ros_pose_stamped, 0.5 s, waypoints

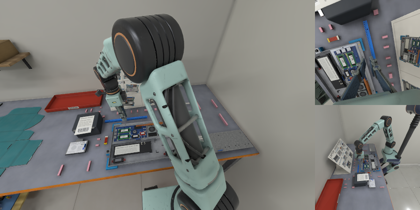R 470 251 866, 0 -8 -100, 100 1 0, 16. Base. Camera 1 123 1383, 71 -10 -69, -14 -99 0
pose: {position: {x: 0.4704, y: 0.2510, z: 0.8656}, orientation: {x: 0.704, y: 0.709, z: -0.027, w: 0.029}}
gripper: {position: 0.0161}
base: {forward: 0.0000, left: 0.0000, turn_left: 0.000}

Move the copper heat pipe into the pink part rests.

pose: {position: {x: 0.4301, y: 0.1534, z: 0.8614}, orientation: {x: 0.703, y: 0.703, z: -0.076, w: 0.072}}
base: {forward: -0.0006, left: 0.0000, turn_left: 0.000}
